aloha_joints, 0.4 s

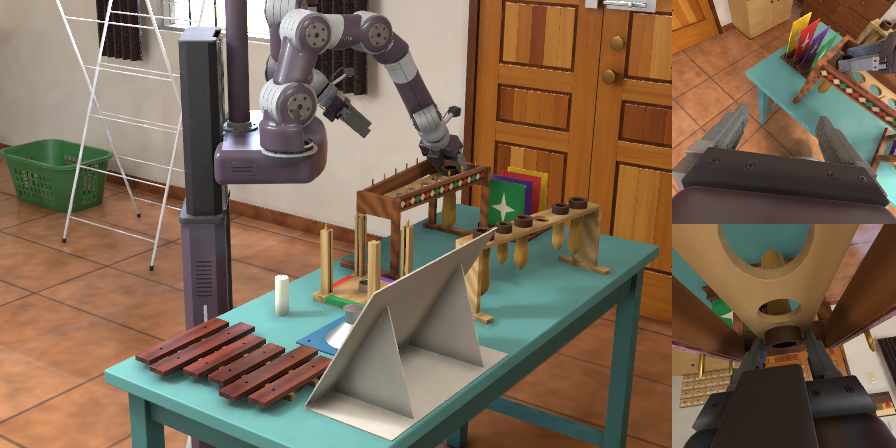R joints -28 17 65 68 115 21 42, 479 114 198, 39 57 -73, -82 57 1, 57. L joints 74 -5 53 138 103 50 -3, 266 298 259, 75 -10 -65, -9 -99 4, 94. Torso joints 773. Base. Camera 72 -2467 926, 4 95 -32, 100 -4 0
[1.289, -0.095, 0.918, 2.409, 1.798, 0.880, -0.061, 1.00, -0.485, 0.295, 1.135, 1.179, 2.015, 0.365, 0.741, 0.60, 0.773, 0.000, 0.000, 0.000]

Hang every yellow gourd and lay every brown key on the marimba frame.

[1.289, -0.096, 0.918, 2.409, 1.798, 0.880, -0.061, 1.00, -0.468, 0.192, 0.988, 1.372, 1.879, 0.343, 0.887, 0.60, 0.773, 0.000, 0.000, 0.000]
